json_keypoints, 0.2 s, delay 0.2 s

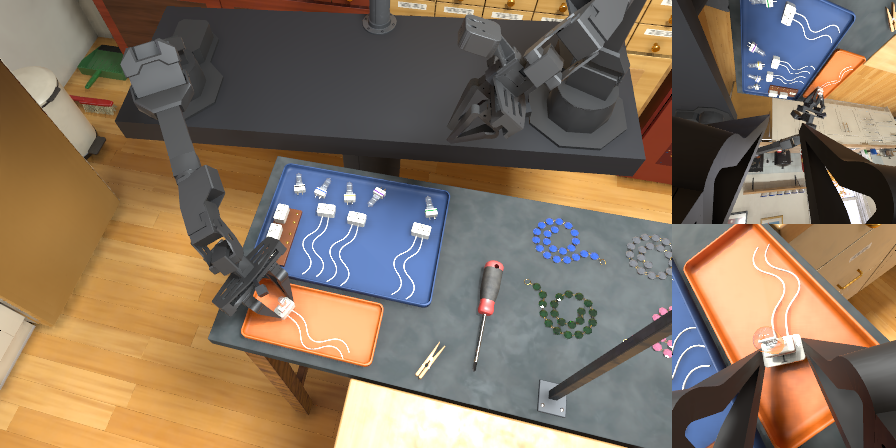R 604 -94 884, 24 51 -83, 88 -48 -4, 34. L 393 170 1148, 16 -65 -74, 98 -1 21, 30. Camera 893 110 1746, -47 -13 -87, -14 99 -7
{"right": {"points": [575.3, -154.4, 983.5, 580.2, -80.8, 885.0, 627.7, -106.8, 882.8]}, "left": {"points": [373.8, 248.8, 1237.1, 416.9, 170.3, 1153.4, 368.2, 170.6, 1142.8]}}

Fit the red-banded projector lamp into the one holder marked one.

{"right": {"points": [575.8, -153.9, 980.4, 573.8, -76.9, 882.1, 634.4, -110.1, 879.2]}, "left": {"points": [373.6, 248.9, 1237.0, 416.9, 170.4, 1153.4, 368.2, 170.7, 1142.7]}}
